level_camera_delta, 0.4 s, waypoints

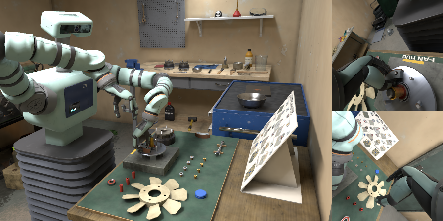R -145 308 862, 0 100 0, 93 0 -37, 31, tips 12 9 104, 13 69 105, 5 37 62. L -109 491 995, 15 98 13, 80 -19 57, 16, tips 12 -26 104, 20 -55 105, 5 -55 105. Base. Camera 583, -1 32 95, 100 4 0

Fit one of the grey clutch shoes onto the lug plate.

R500500500500500500499t500500500i500499500 L500500500500500500504t500501499i500497500m500497500 B500500500
